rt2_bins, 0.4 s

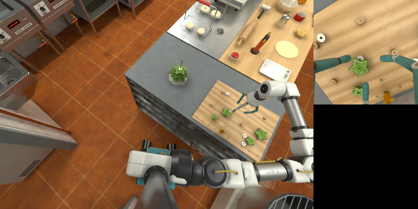R 435 -508 116, 0 0 -100, -100 -5 0, 74, tips 0 -44 200, 37 22 200, -38 22 200. Base. Camera 42 -4 1025, 36 6 -93, 14 -99 -1

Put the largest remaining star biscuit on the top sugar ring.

0 86 65 118 127 127 116 146 128 128 128 128 128 128 128 128 128 128 128 128
